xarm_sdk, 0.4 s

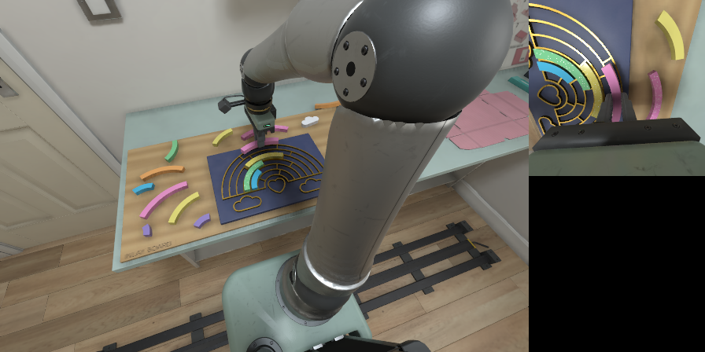R 441 8 867, 0 0 -100, 100 9 0, 15. Base. Head -17 55. Camera 1 129 1333, 55 -17 -82, -30 -96 0
arm.set_servo_cartesian([440.5, 8.4, 867.1, 179.9, -0.1, 95.0])
arm.set_gripper_position(114)
base.move(0.0, 0.0, 0.0)
head.move(-17.2, 55.2)

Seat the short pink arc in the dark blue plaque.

arm.set_servo_cartesian([441.3, 11.6, 856.4, 179.9, -0.1, 95.1])
arm.set_gripper_position(0)
base.move(0.1, -0.1, 0.0)
head.move(-17.3, 55.2)
